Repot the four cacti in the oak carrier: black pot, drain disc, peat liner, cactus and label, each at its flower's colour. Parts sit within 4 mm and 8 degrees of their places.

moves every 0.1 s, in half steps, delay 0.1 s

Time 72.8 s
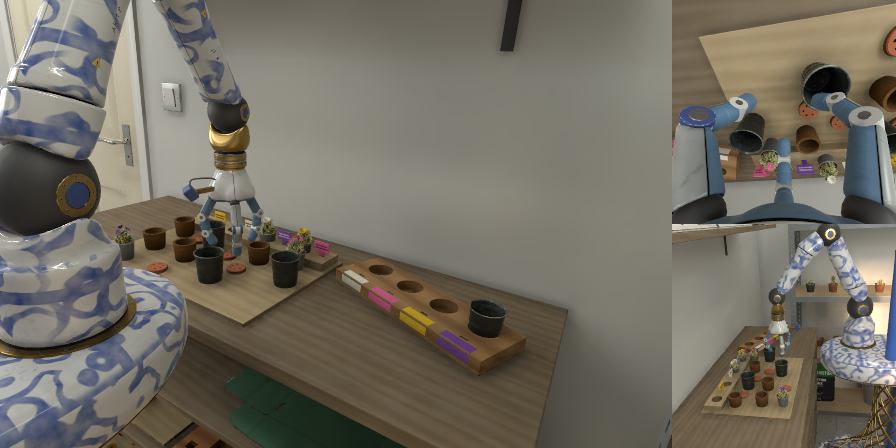C519 R447581452501600500467500594071t500457646i538522647m463521646e430457400

R443508521
R464508513
R483504507
R494502503
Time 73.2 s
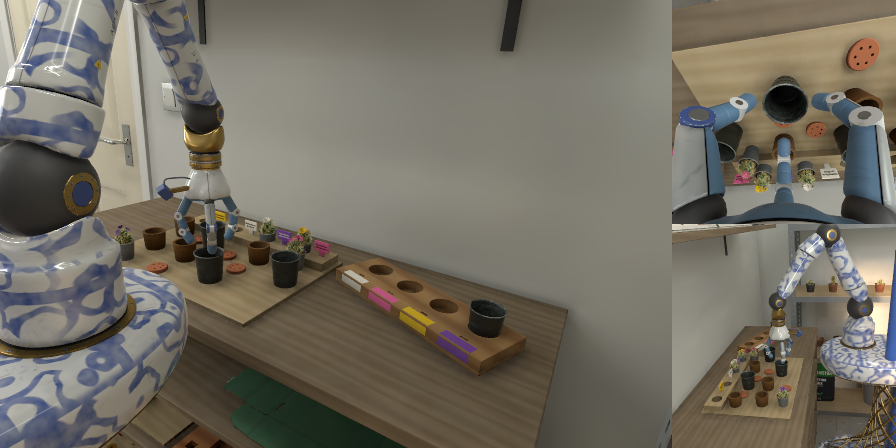C519 R438582455501600500467500594071t500457646i538522647m463521646e428458403

hold
R500500500
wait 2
R500510498
R497522496
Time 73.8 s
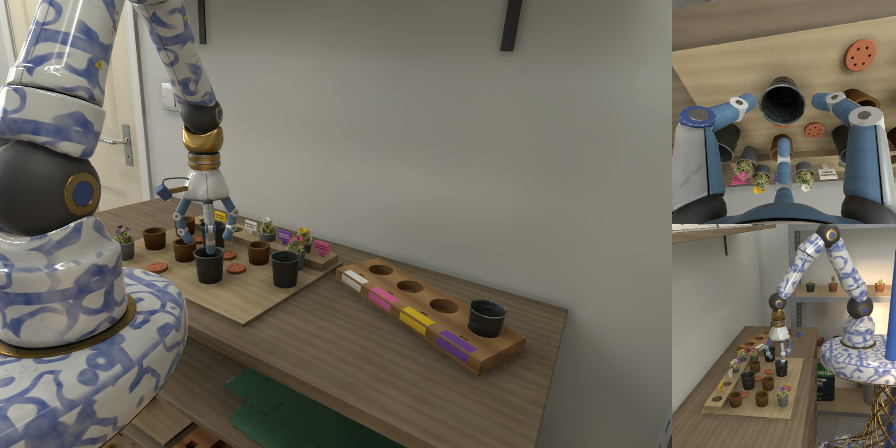C519 R438583455500600500467500594071t500457646i538522647m463521646e428458403

R497526496
R498526498
R500522498
R500518500e497508515
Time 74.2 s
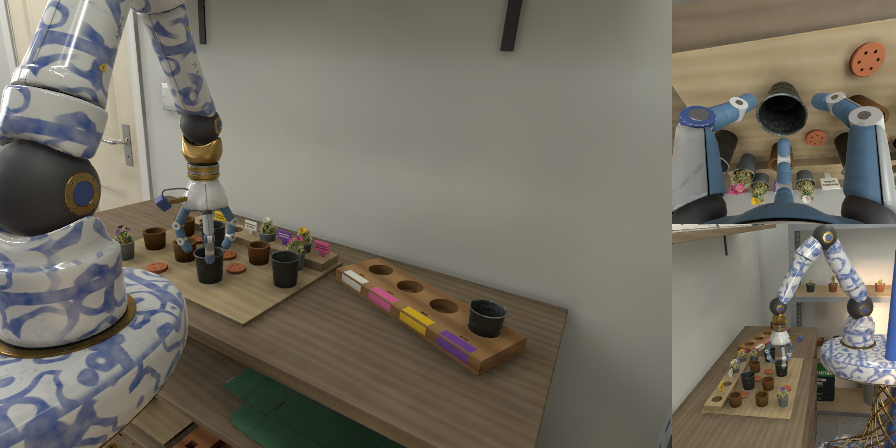C519 R437589455500600500467500594071t500457646i538522647m463521646e429460407

R500510500e496504509
Re499502504
hold
Rt500502500i498498500m502499500
Rt500505500i496497500m504498500
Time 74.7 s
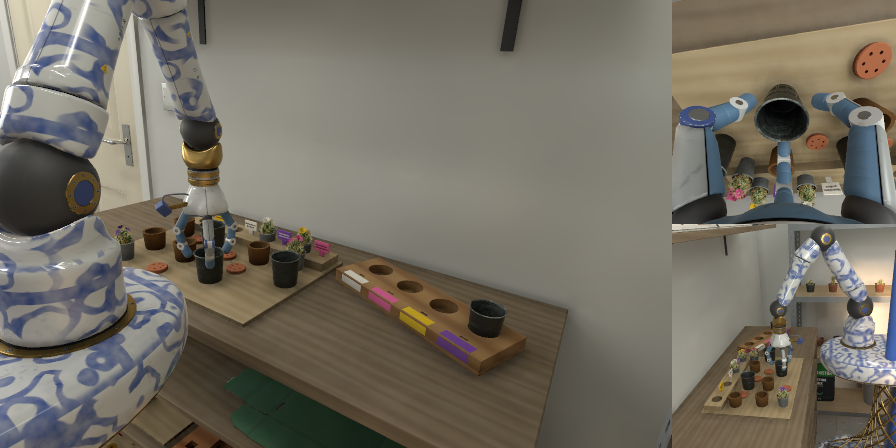C519 R437590455500600500467500594070t500457646i537522647m463521646e428461408

hold
Rt500505500i495498500m504498500
Rt500505500i495498500m504498500
Ri495498500m504498500
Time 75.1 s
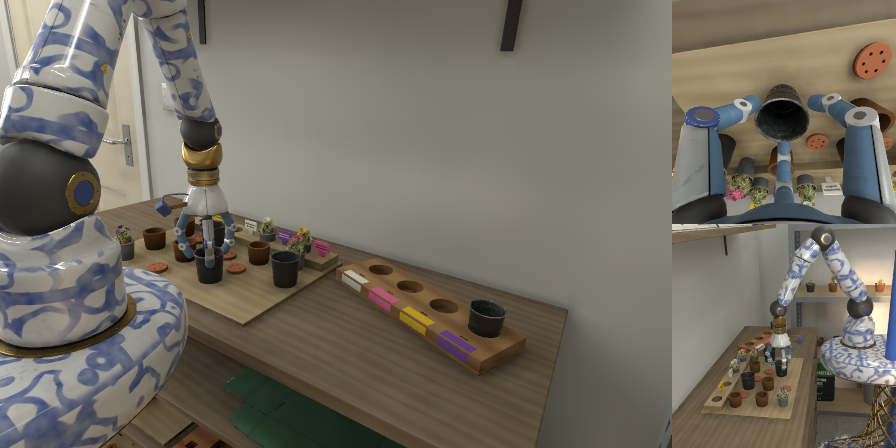C519 R437590455500600500467500594059t500463646i532519647m467519646e428461408

Rt500505500i495497500m504498500
Rt500499500i496497500m499500500
Rt500502499i497498499m503498499
Rt500506498i493496497m507495498
Rm508495498
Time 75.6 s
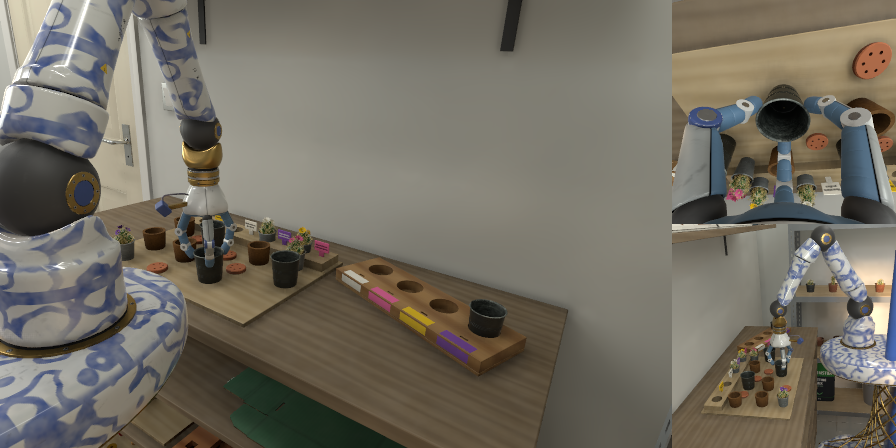C519 R437590455500600500467500594056t500464646i529517647m468519646e428461408

Ri494497498
hold
hold
R502482500
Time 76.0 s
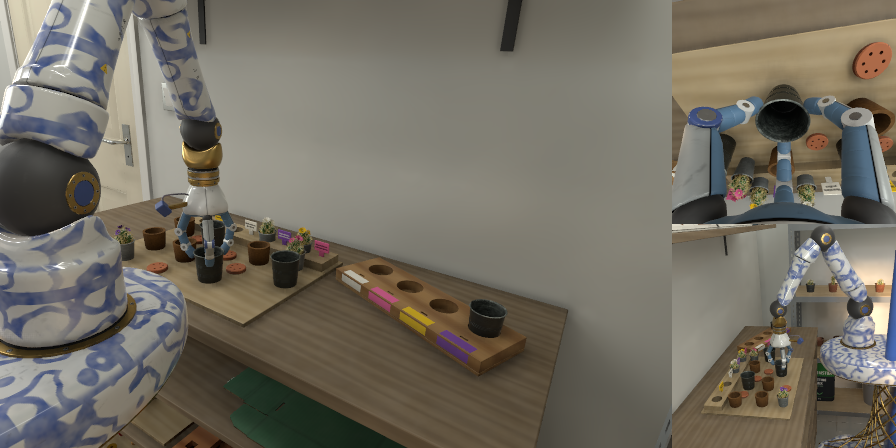C519 R437590455500600500467500594054t500465646i529517646m468518646e428461408

R506462499
R521444494
R541436491
R565438486
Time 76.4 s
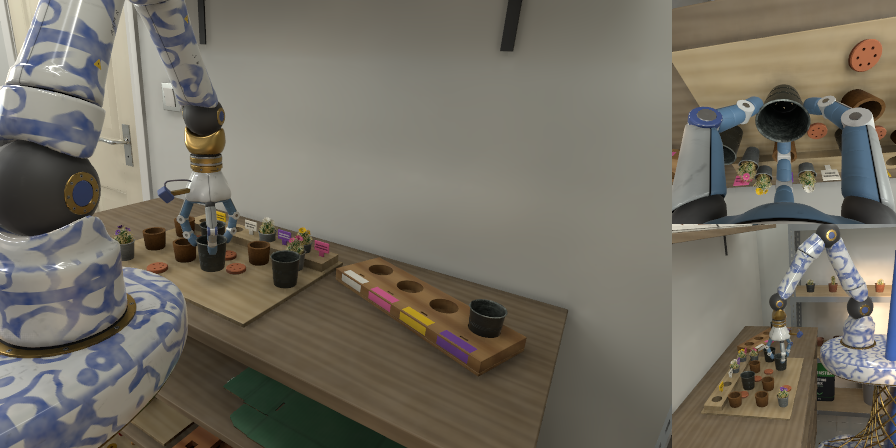C519 R442580454500600501467500594054t500465646i529517646m468518646e428456400

R584448481
R600460478
R606472477
R609482476498500500500
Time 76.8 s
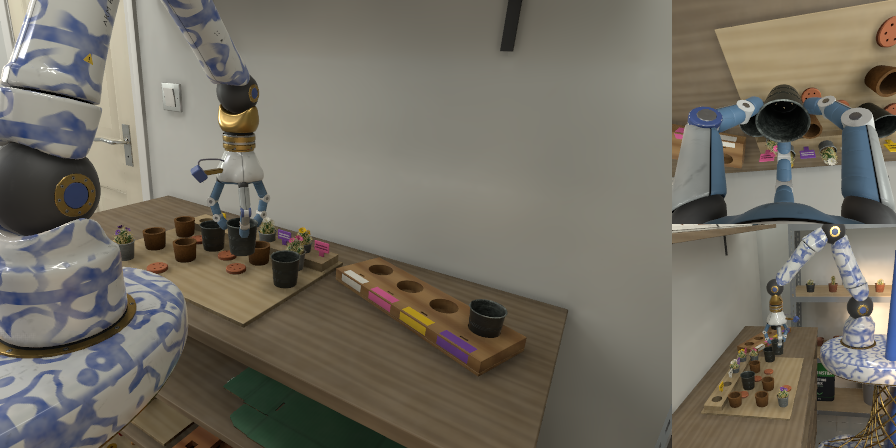C519 R462571450500600501467499594054t500465646i529517646m468518646e433455394

R611488476
R613492475
R613496475
R611498476
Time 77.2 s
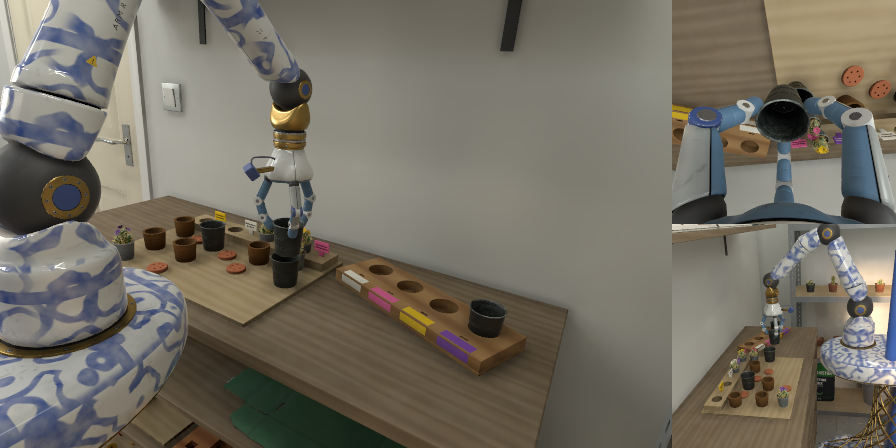C519 R485569444499600500466500594054t500465646i529517646m468518646e442457396

R611500476
R613500475i495496499
R613500475
R613502475
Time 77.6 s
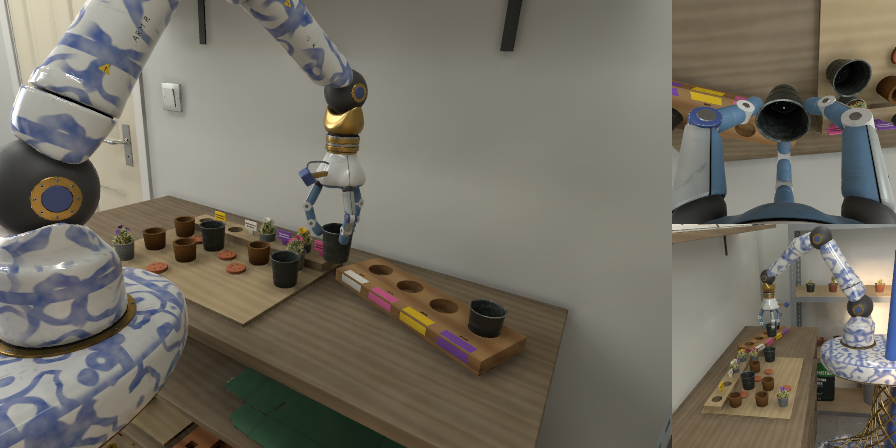C519 R509569439499600500466500594054t500465646i529517646m469518646e454463398

R611504476
R611508476
R611510476
R609518476
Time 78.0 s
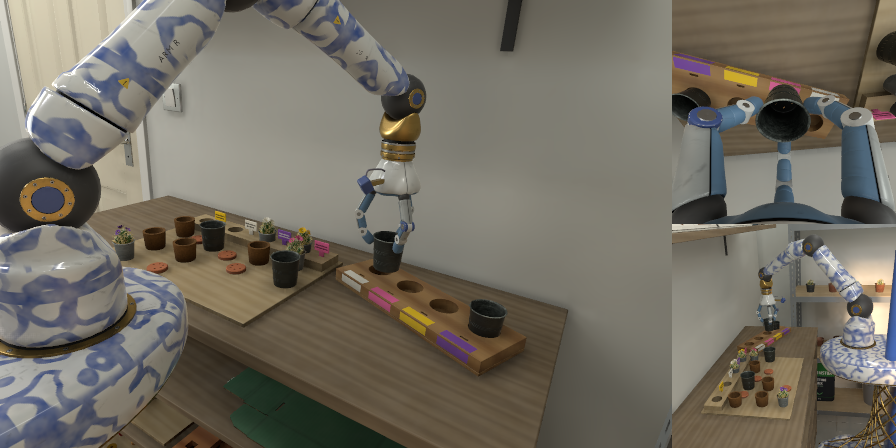C519 R533570434499600500466500594054t500465646i529517646m469518646e468473399

R608524476
R592534481
R572542485
R545540492
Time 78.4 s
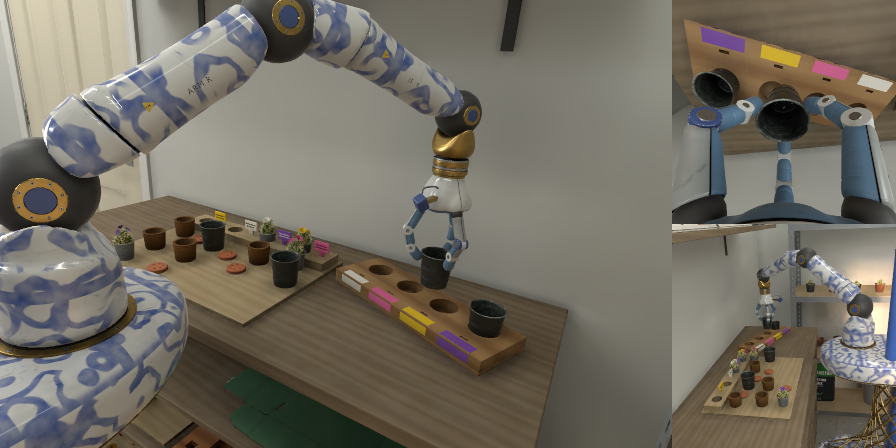C519 R553577429499600500466500594054t500465646i529517646m469518646e482488399

R522532498
R506518501
R500508502
hold
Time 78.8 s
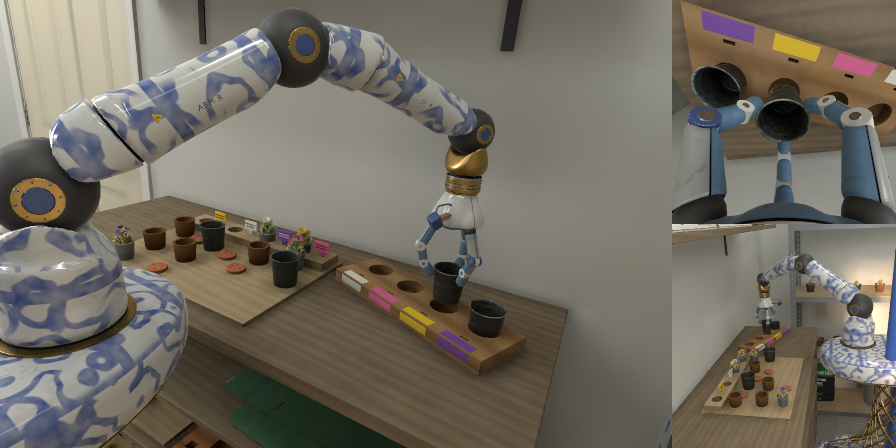C519 R556582429500600500467500594054t500465646i529517646m469518646e485492399

hold
hold
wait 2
R498510498e499504508
R496522499
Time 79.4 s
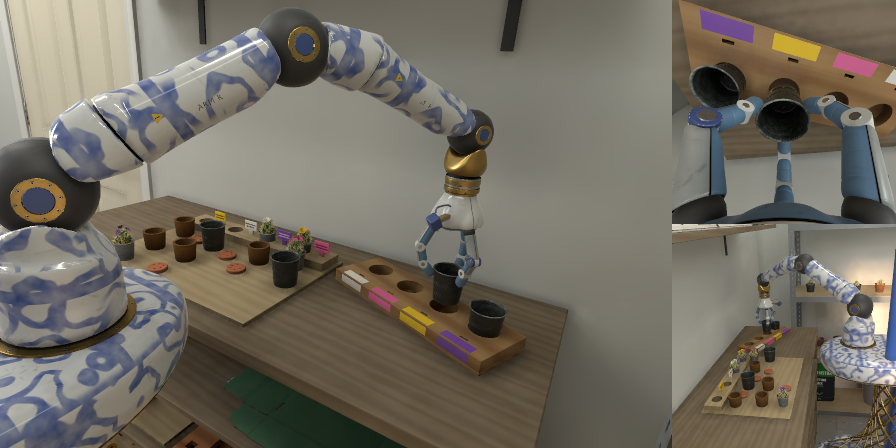C519 R556582429500600500467500594054t500465646i529517646m469518646e484492400

R498530498
R500532498
R500528500
R500520500t500504499i496498499m505496499
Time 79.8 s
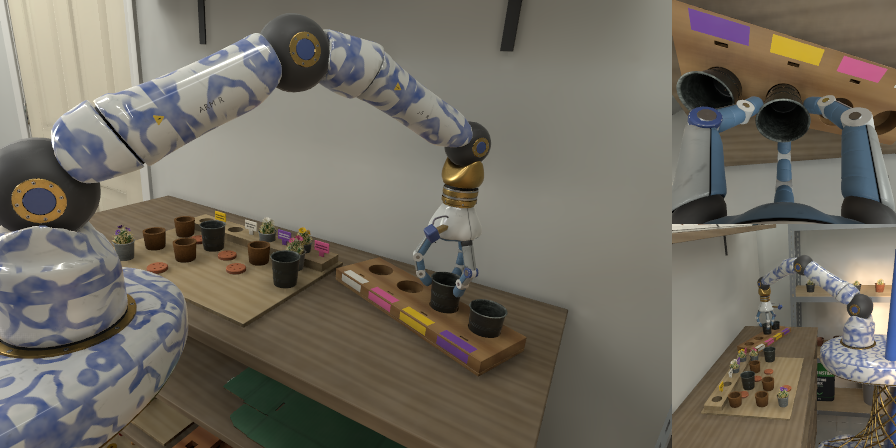C519 R555588429500600500467500594054t500465646i529517646m469518646e485494401

R498512500t500501500i499499500m502499500
Rt500499500i501500500m499500500
R500500500t500499500i501501500m499501500
Rt500498500i502501500m498501500
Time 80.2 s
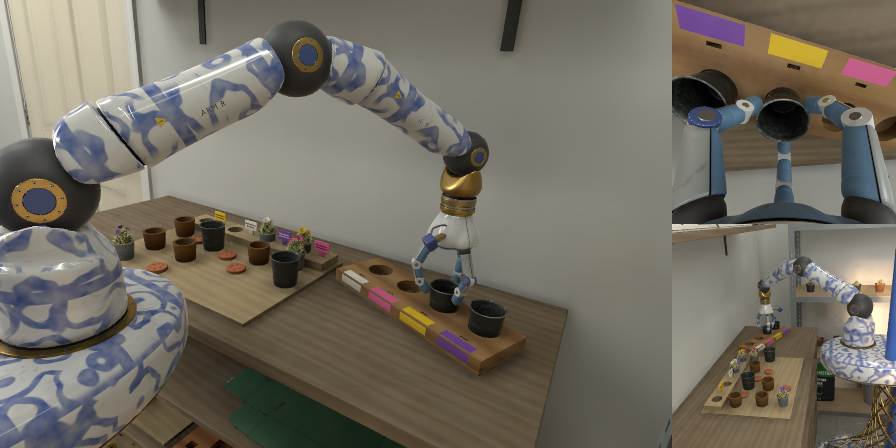C519 R555591429500600500467500594057t500463646i530517647m467519646e486495401

Rt500498500i502501500m498501500
Rt500497500i503502500m497502500
Ri504502500m498501500
Rt500498500
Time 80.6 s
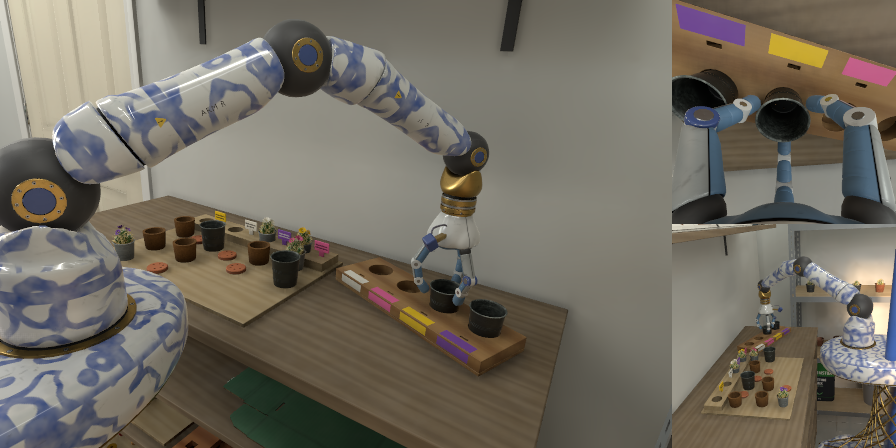C519 R555591429500600500467500594063t500460646i533519647m465521646e486495401

hold
Ri501501500
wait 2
R500484500
R496470501t500497500i503502500m497501500
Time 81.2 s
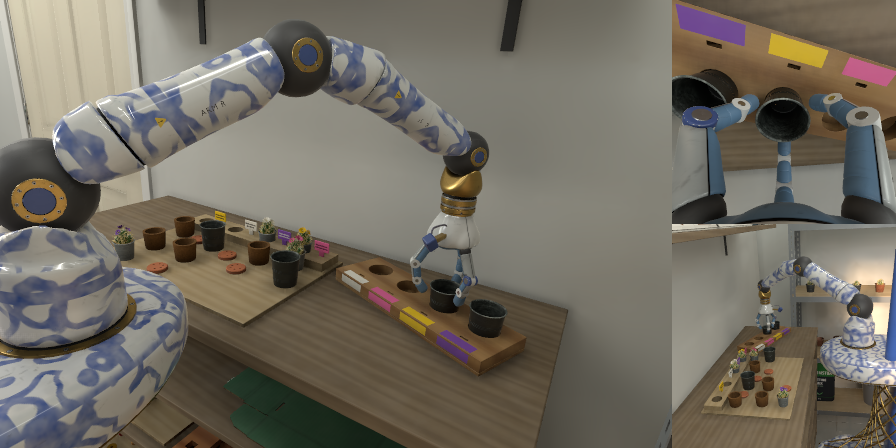C519 R555590429500600500467500594065t500460646i535520647m465521646e485495401

R479464506
R459464511i502501500m498501500
R435470520
R415478526500502500500
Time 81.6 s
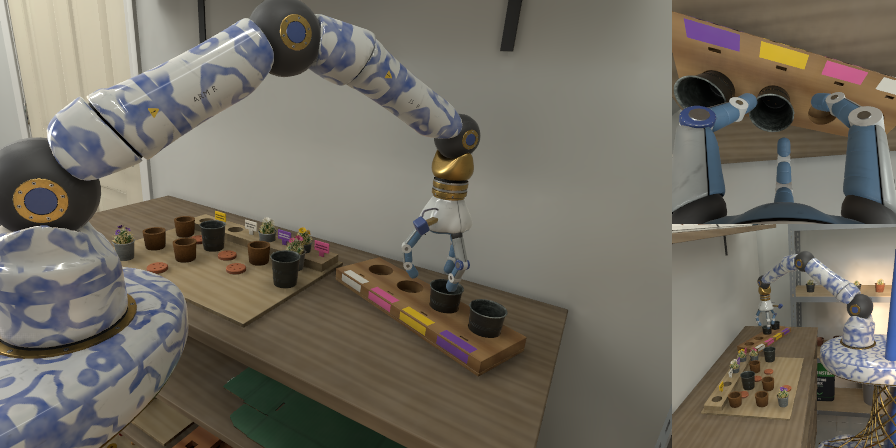C519 R547583431501600500467500594070t500457646i537522647m463521646e479485401

R404486530
R400490530498504502500
R398494533
R398496533500502502500
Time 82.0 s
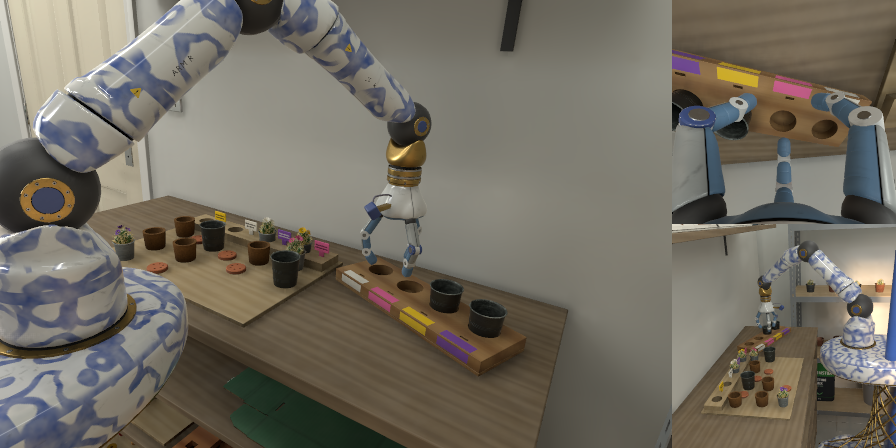C519 R526580438500600500469500595070t500457646i537522647m463521646e466474403

R398498531500502502500
R398498531500504502500
R398500533
R398500531500502500500
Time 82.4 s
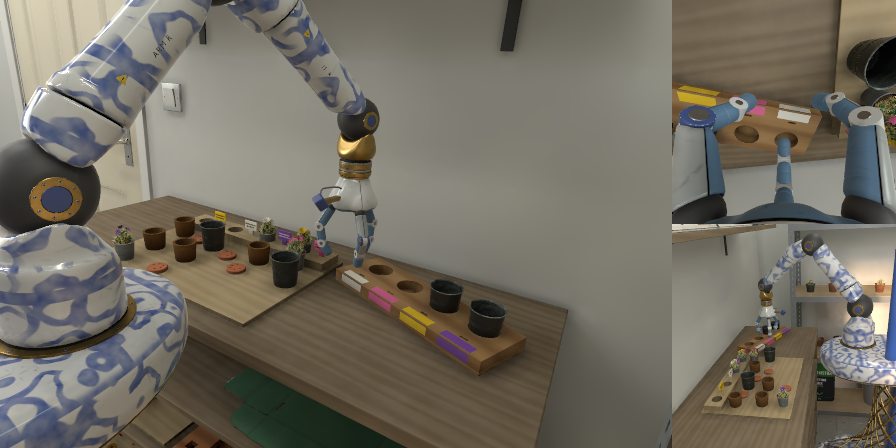C519 R505580444500600500471500596070t500457646i537522647m463521646e455467404

R400502530500502500500
R402502530500504502500
R414504528e457488512
R427506523
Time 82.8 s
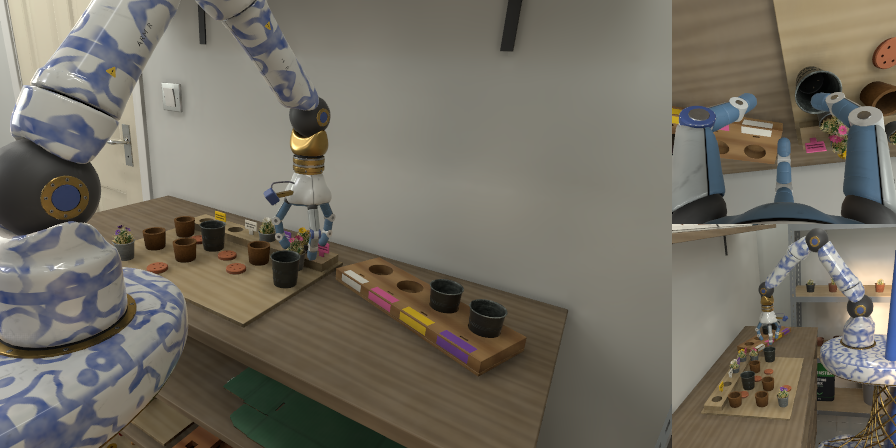C519 R484581451500600500473500596070t500457646i537522647m463521646e444463405

R448508516
R467508510
R485506505
hold
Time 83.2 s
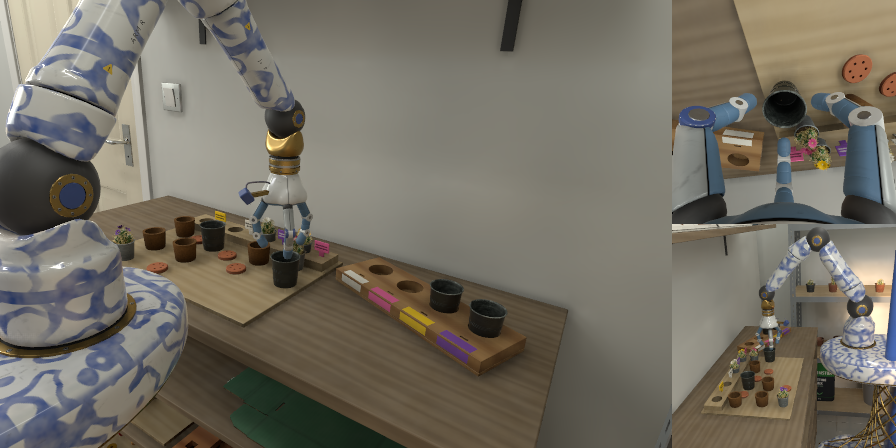C519 R476582453500600500473500596070t500457646i537522647m463521646e441462406

R500500500
R500500500
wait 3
R503510504
R507520507
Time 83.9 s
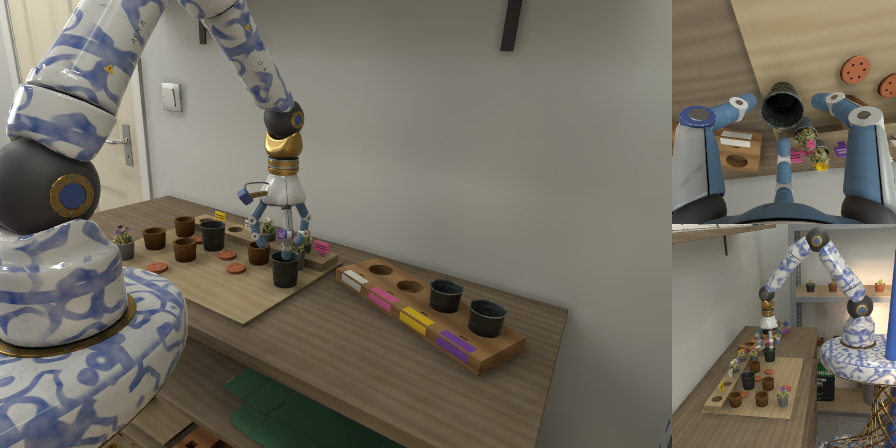C519 R476583454500600500473500596070t500457646i537522647m463521646e442463407

R507526505
R502526502
R500524500
R500520500
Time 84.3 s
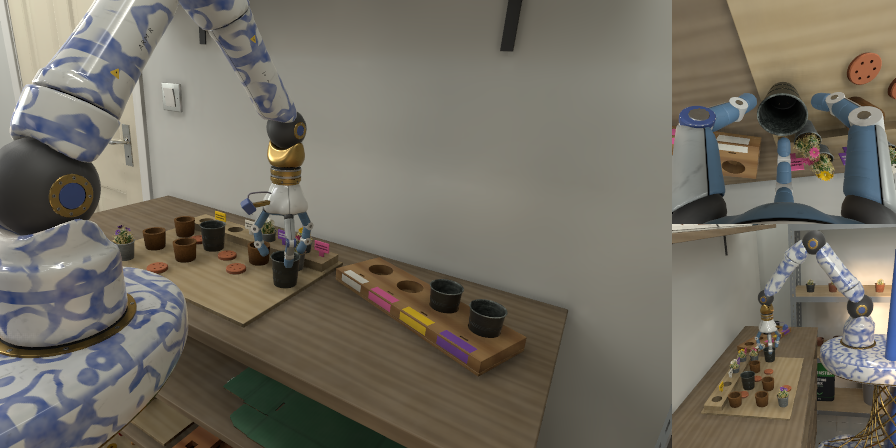C519 R477589454500600500473500596070t500457646i537522647m463521646e444466410

R500510500
hold
hold
Rt500505500i496497500m504498500
hold
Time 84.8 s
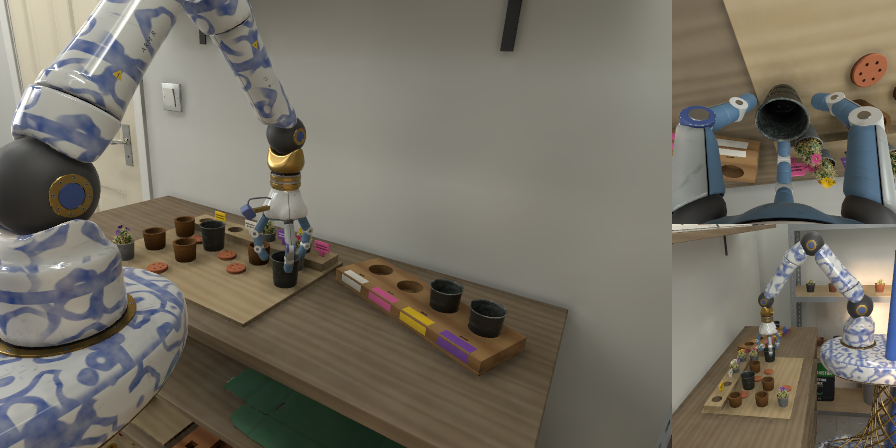C519 R477590454500600500473500596070t500457646i537522647m463521646e444466411

Ri496498500m504498500
Rt500505500i495498500m504498500
Ri495498500m504498500
Rt500504500i495497500m504497500
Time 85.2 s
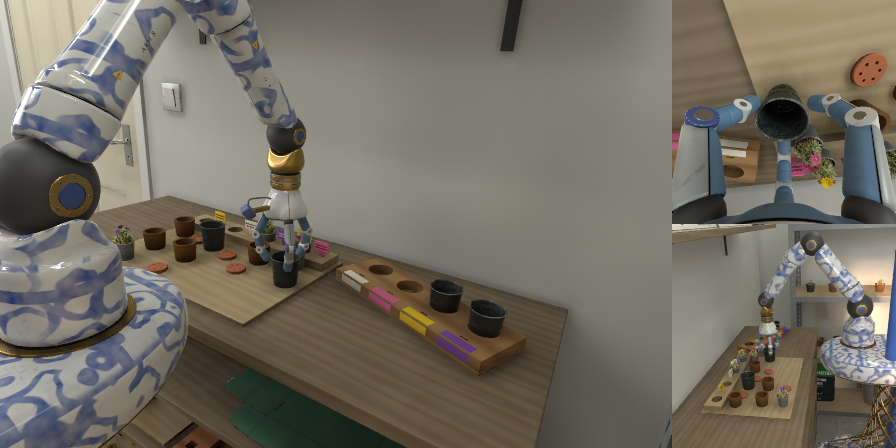C519 R477590454500600500473500596059t500463646i532519647m467519647e444466411

Rt500499500i496497500m499500500
Rt500501500i498499500m502498500
Rt500505499i494497498m506496498
Rt500507499i494497498m509495498
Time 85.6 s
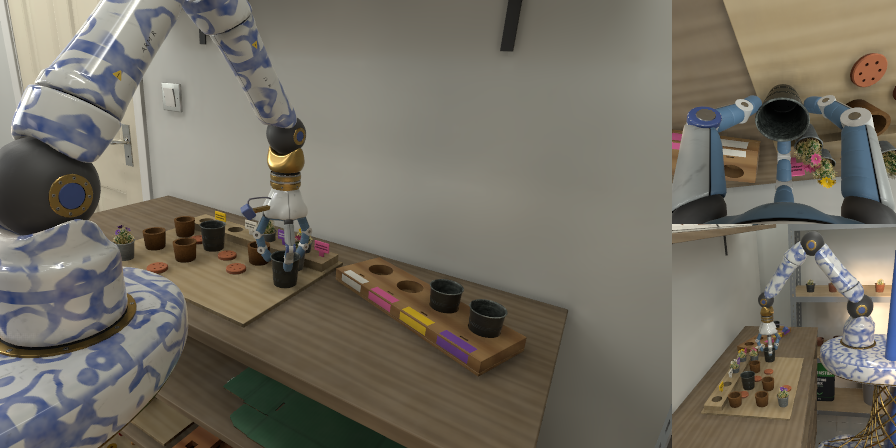C519 R477590454500600500473500596056t500463647i529517647m468519647e444466411

Rt500507499i493496498
Ri494496498
hold
Rt500506498
hold
R502492500
R504478499
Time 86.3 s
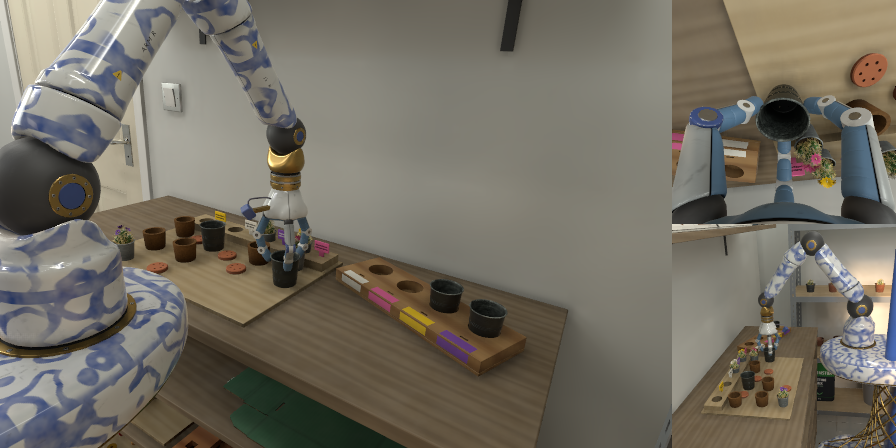C519 R477590454500600500473500596054t500465646i529517646m469519646e444466411

R520466496
R546462496
R574470493
R594484489
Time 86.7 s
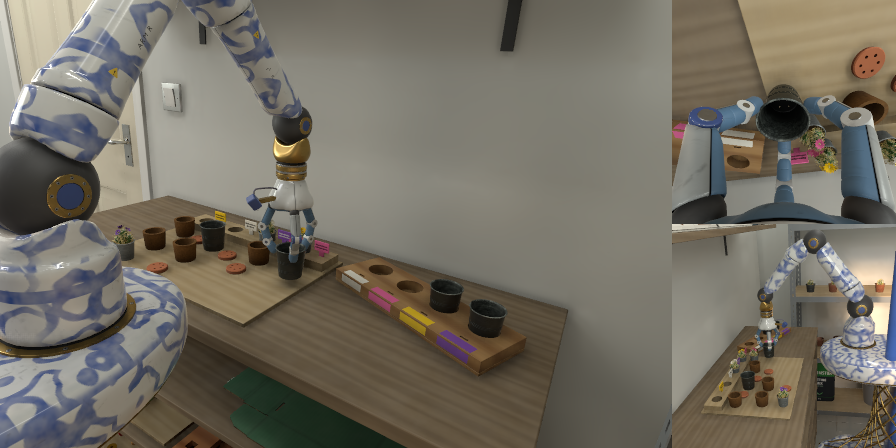C519 R484583454500600500473499596054t500465646i529517646m469519646e446465408

R603494487
R608498489
R608498489
R608500489
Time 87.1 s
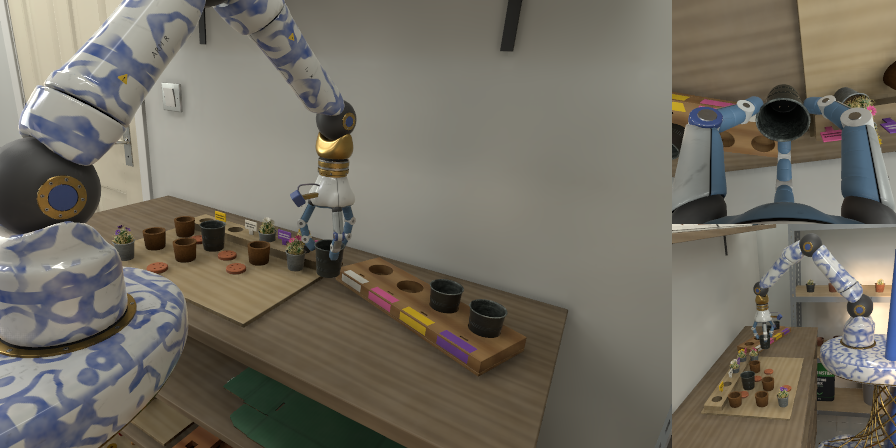C519 R506582451499600500473500596054t500465646i529517646m469519646e458471408

R610500488500502498500
R610500488
R599500488500500498500
R588500490
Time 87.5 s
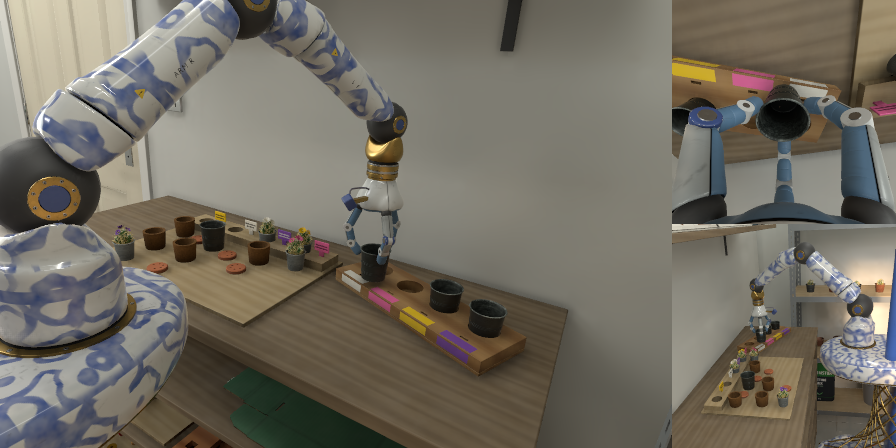C519 R529582449499600500474500596054t500465646i529517646m469519646e471482408

R568500494
R546500496
R526500497
R512500498
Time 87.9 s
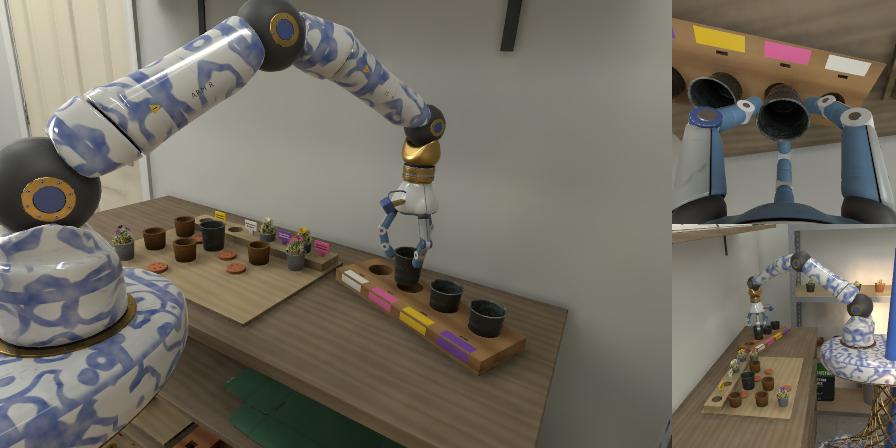C519 R541582447500600500473500596054t500465646i529517646m469519646e477489408

R504500499
hold
hold
hold
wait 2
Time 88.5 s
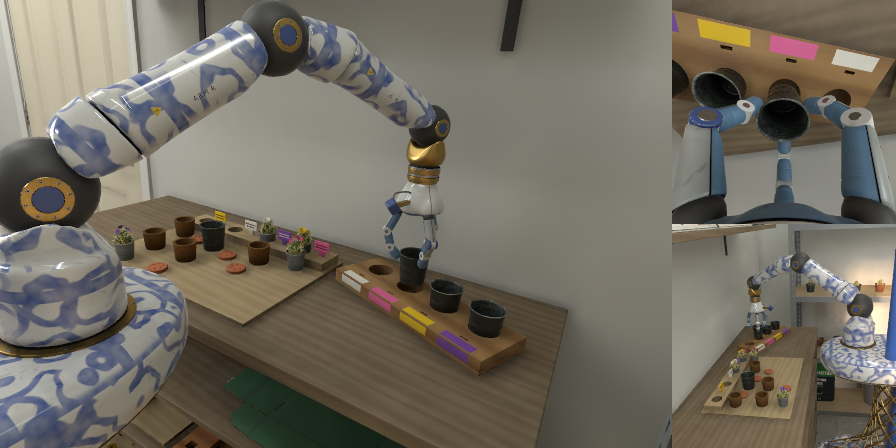C519 R542582447500600500473500596054t500465646i529517646m469519646e477489408

R500510500
R498522500
R498530502
R498532500
R500528500
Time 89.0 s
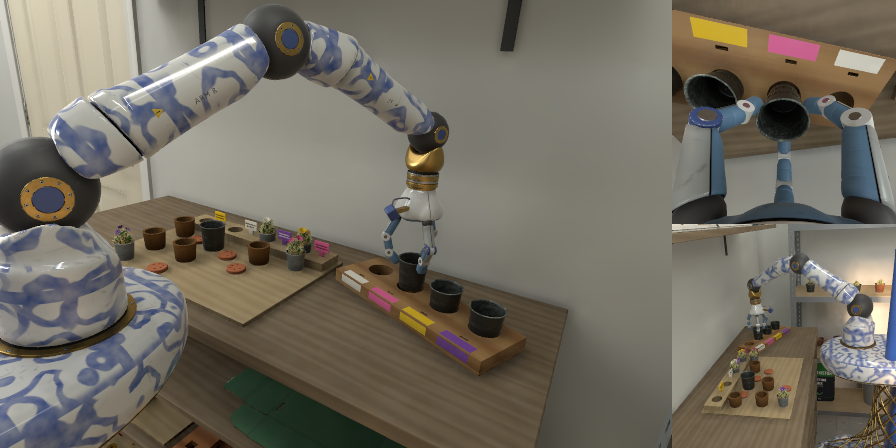C519 R542587447500600500473500596054t500465646i529517646m469519646e478491409

R500520500t500504499i495497499m505496499
R500512500t500501500i498499500m502499500
Rt500499500i501500500m499500500
Rt500499500i501501500m499501500
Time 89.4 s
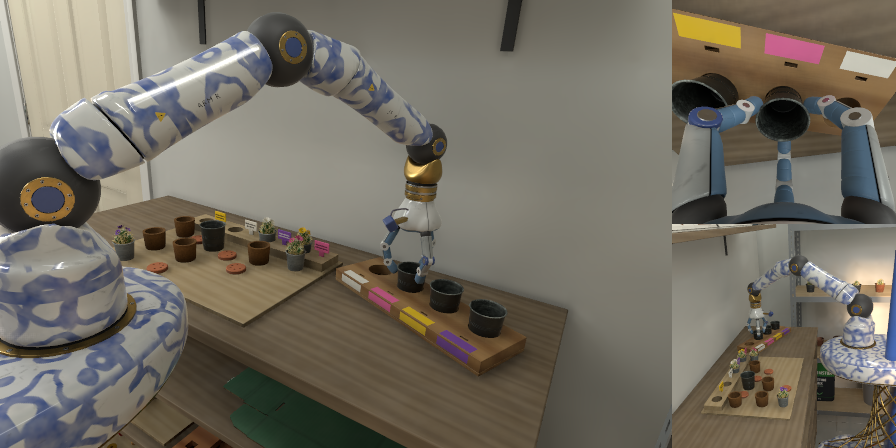C519 R542590447500600500473500596055t500464647i530517647m468519647e479493409

R500500500t500498500i502501500m498501500
Rt500498500i502502500m498501500
Rt500496500i503502500m497502500
Rt500498500i504503500m498501500
Rt500498500i503502500
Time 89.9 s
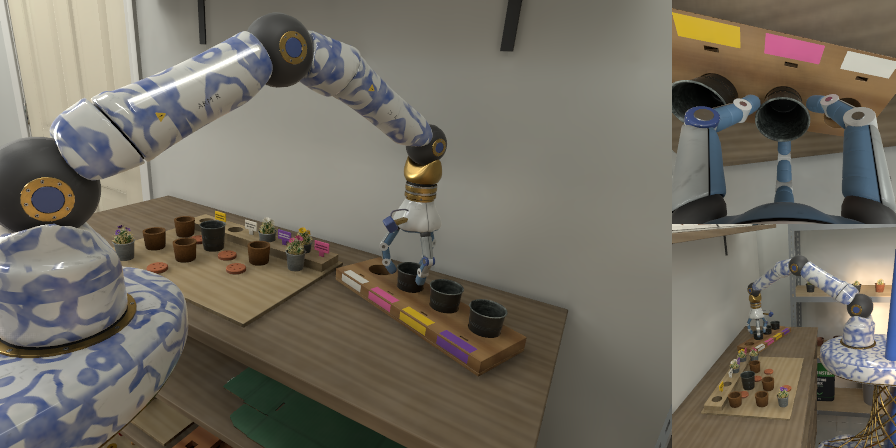C519 R542591447500600500473500596063t500460647i533519647m465520647e479492409

hold
hold
hold
R498484500
R494468501t500497500i503501500m497501500
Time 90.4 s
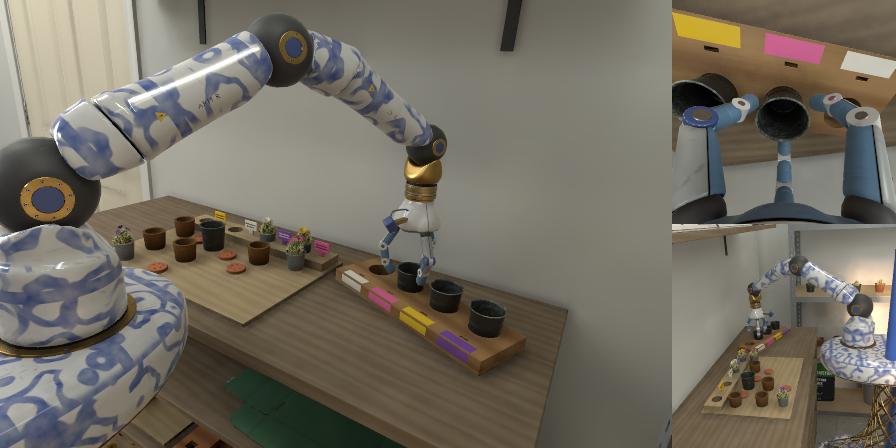C519 R542590447500600500473500596065t500459647i535520647m465521647e479492409

R477462508
R457464518
R430472531
R411478538e442456517
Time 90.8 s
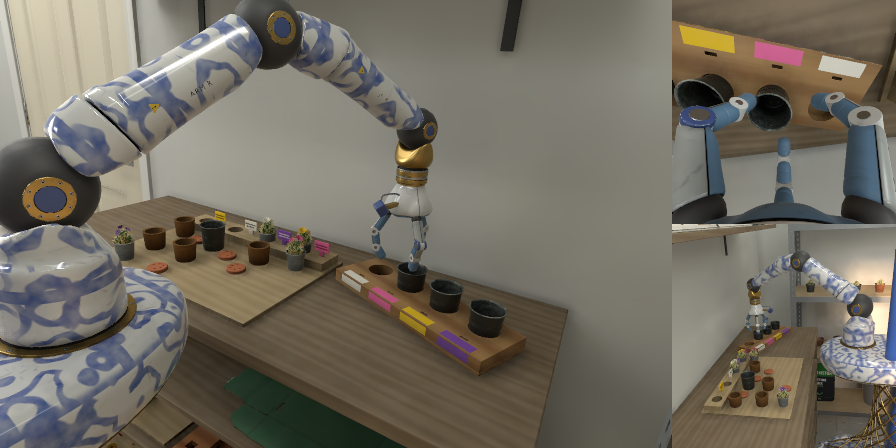C519 R533582451500600500473500596070t500456647i537521647m463521647e472484410

R402484544500498500500e438458519
R398490545
R396494545500498502500
R398496545500498502500
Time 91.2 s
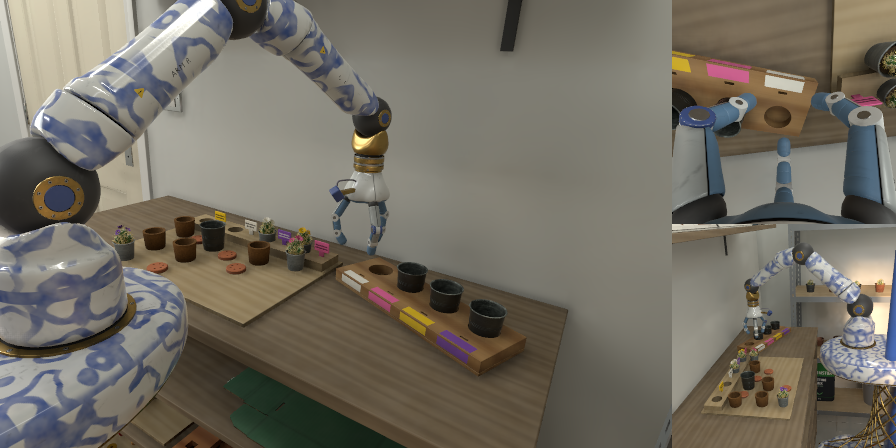C519 R512580460501600500472500596071t500456647i538521647m463521647e459476413

R398496545
R398498545498496500500
R398498545
R398500545500498502500
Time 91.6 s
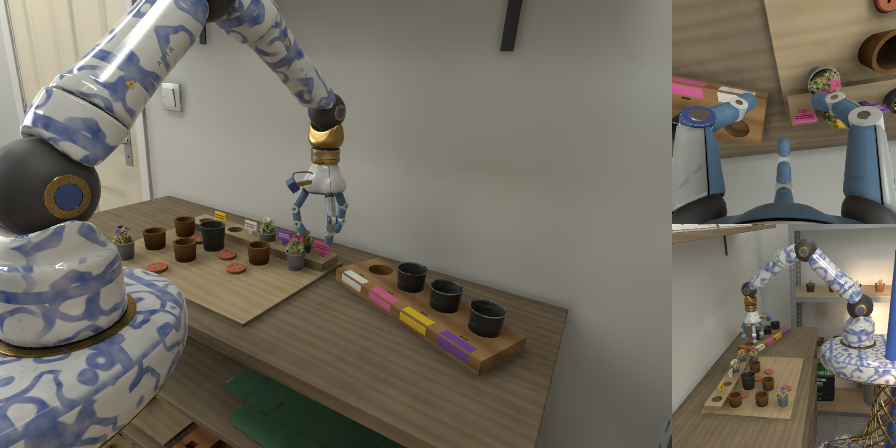C519 R491580470501600500470501595071t500456647i538521647m463521647e449472416

R396500545500498502500
R398500545
R398498545500498500500
R398498545
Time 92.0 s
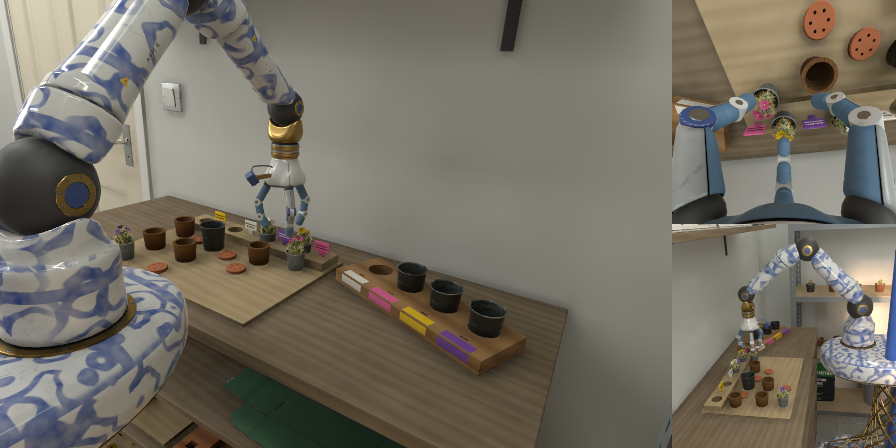C519 R469580479500600500469501595071t500456647i538521647m463521647e439470419

R398500545500496502500
R398500545
R398500545502498500500e449508519
R400502542
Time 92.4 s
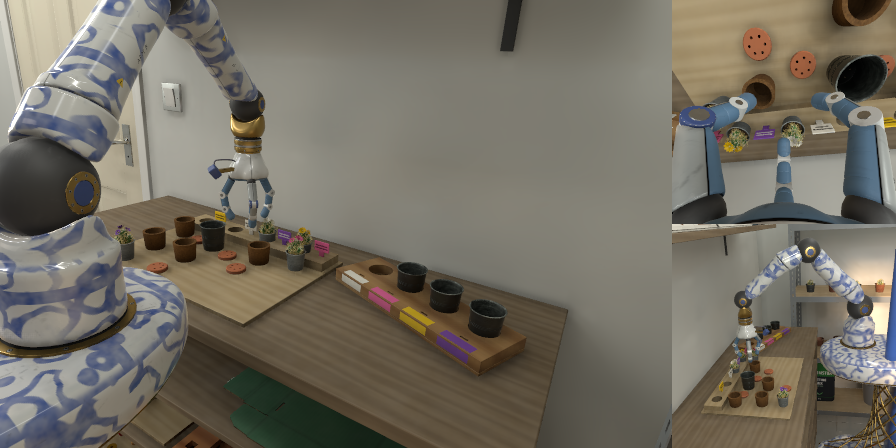C519 R447580489500600500467500595071t500456647i538521647m463521647e429472423

R410504541
R425508534500498502500
R447512524
R468514514
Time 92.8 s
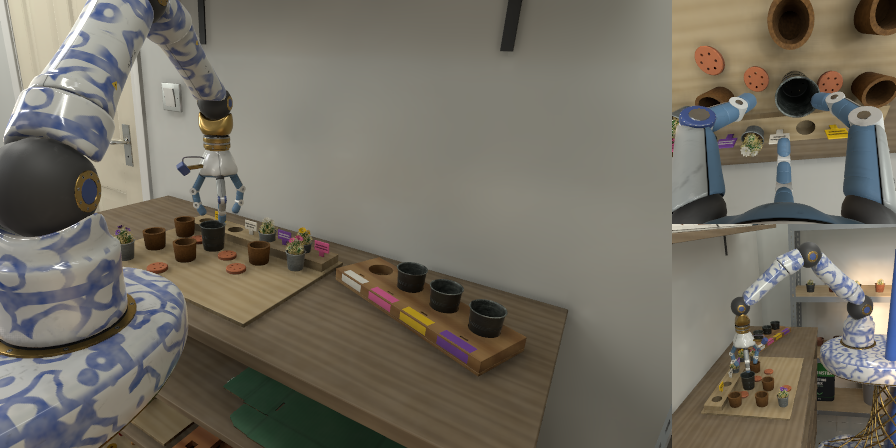C519 R431581496500600500466500594071t500456647i538521647m463521647e422475427

R487510506
hold
R498500500
hold
hold
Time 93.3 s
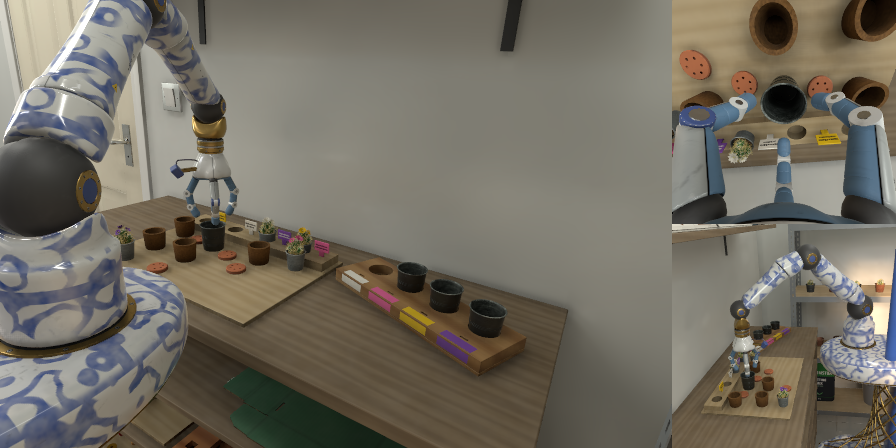C519 R429583497500600500466500594071t500456647i538521647m463521647e421476428

hold
R497510496
R495520495
R495526495
R497524496
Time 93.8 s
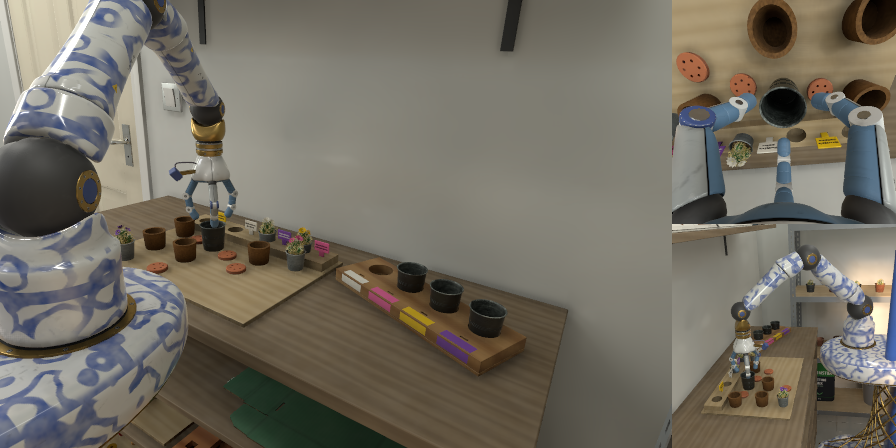C519 R428585496500600500466500594071t500456647i538521647m463521647e421477429

R500522500
R500518500
R500512500
hold
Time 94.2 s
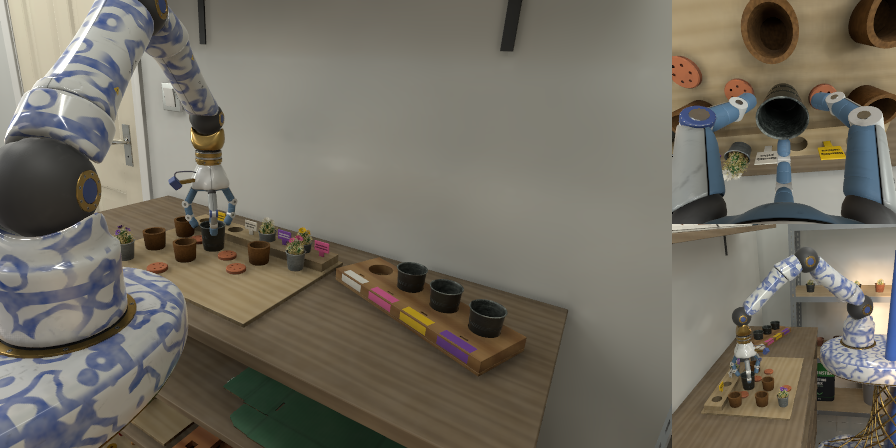C519 R428590496500600500467500594071t500456647i538521647m463521647e421479431

hold
Rt500503500i497499500m503499500
Rt500505500i495498500m504498500
Rm504498500
Rt500505500i495497500m504497500
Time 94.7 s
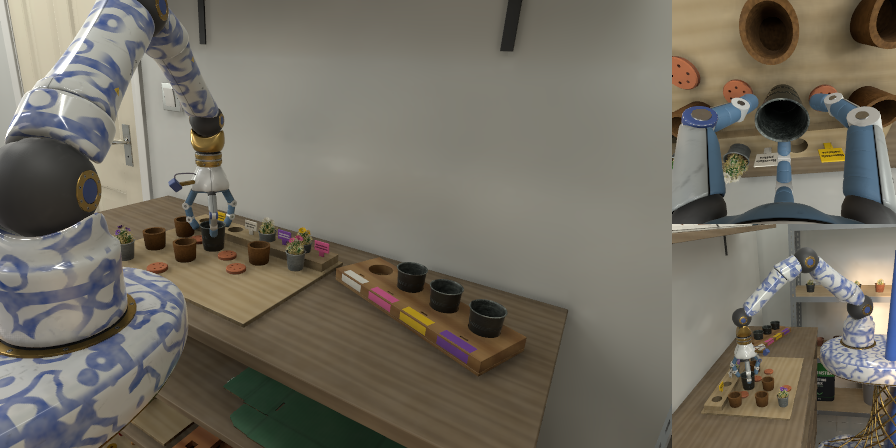C519 R428590496500600500467500594063t500460647i534520647m465520647e421479431

Rt500505500i495497500m504497500
Rt500505500i495497500m504497500
Rt500505500i495497500m505498500
Rt500502499i496498499m504498499
Rt500505498i492495497m508496497
hold
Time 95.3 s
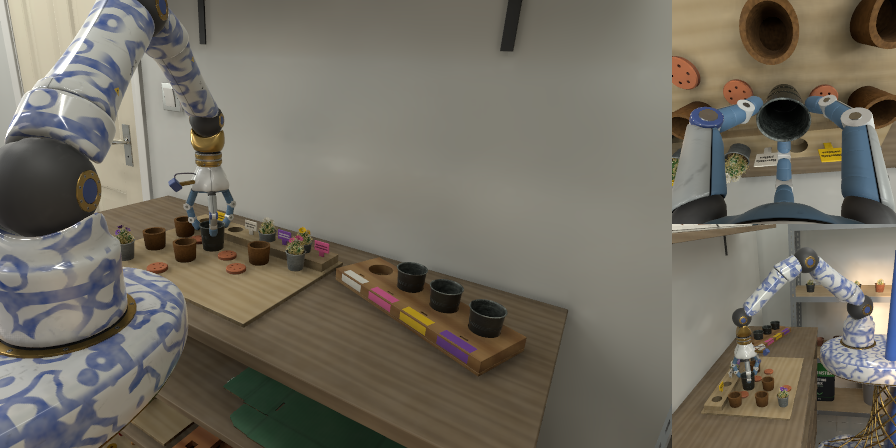C519 R428590496500600500467500594056t500464647i530518647m468518647e421479431

Ri493496498m507496498
hold
hold
R500484500
R502464500
